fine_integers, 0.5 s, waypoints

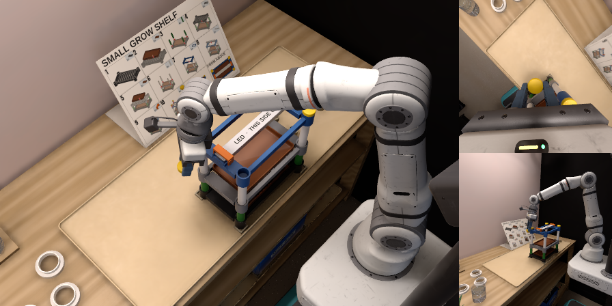R 485 246 290, 10 15 -98, 82 -57 0, 31. Base. Camera -27 625 1286, 39 -40 -83, -71 -70 0
48483,24551,29033,-26966,-14186,-2437,3069,0,0,0

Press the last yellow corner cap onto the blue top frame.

39496,17029,33851,-27031,-14078,-2440,1883,1,0,0
